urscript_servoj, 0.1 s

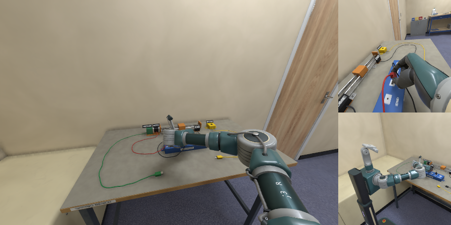R joints 95 40 -106 87 -148 97 -18, 700 -311 106, 71 -24 -66, -17 -97 16, 1, tips 4 35 122, 17 57 126, 7 45 63, -10 43 56, -22 42 51. Torso joints 614. Base. Head -17 23. Camera 143 -31 522, 88 -27 -39, -29 -96 0
servoj([1.6511, 0.7008, -1.8553, 1.5111, -2.5753, 1.6918, -0.3060])
rq_move(252)
set_thumb([0.004, 0.035, 0.122])
set_index([0.017, 0.057, 0.126])
set_middle([0.007, 0.045, 0.063])
set_ring([-0.010, 0.043, 0.056])
set_little([-0.022, 0.042, 0.051])
set_torso([0.614])
set_base([0.000, 0.000, 0.0000])
set_head([-0.2960, 0.3954])

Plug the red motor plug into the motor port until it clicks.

servoj([1.6964, 0.7449, -1.8770, 1.6043, -2.5668, 1.7081, -0.4014])
rq_move(255)
set_thumb([0.019, 0.068, 0.108])
set_index([0.023, 0.022, 0.106])
set_ring([-0.011, 0.042, 0.056])
set_base([0.000, 0.000, 0.0002])
set_head([-0.2952, 0.3930])
